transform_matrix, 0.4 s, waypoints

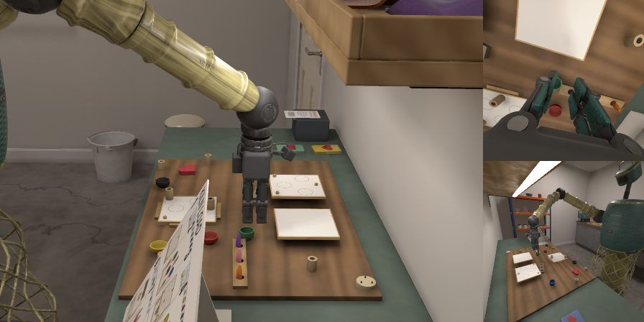R 822 -307 90, 0 1 -100, -2 -100 -1, 32. Base. Camera 743 -1416 660, 4 92 -38, 100 -4 2
matrix: 1.000 -0.022 0.000 0.822 -0.022 -1.000 0.008 -0.307 0.000 -0.008 -1.000 0.090; gripper: 0.032
base: 0.000 0.000 0.000

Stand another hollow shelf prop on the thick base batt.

matrix: 1.000 -0.023 0.007 0.936 -0.023 -1.000 0.003 -0.419 0.007 -0.003 -1.000 0.070
